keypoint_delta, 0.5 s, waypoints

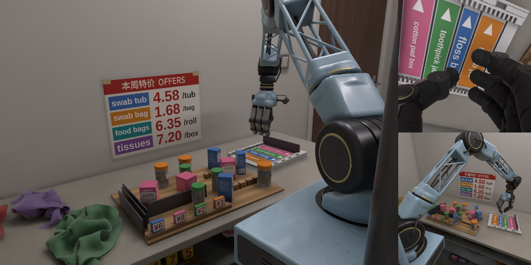R 272 361 1258, -7 100 -6, -61 -9 -79, 14, tips 0 -20 175, 30 17 178, 0 18 178, -30 17 178. Camera 499, -1 28 96, 100 4 0

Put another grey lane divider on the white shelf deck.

R361498349497501509521501488t500500500i500500500m500500500r500500500
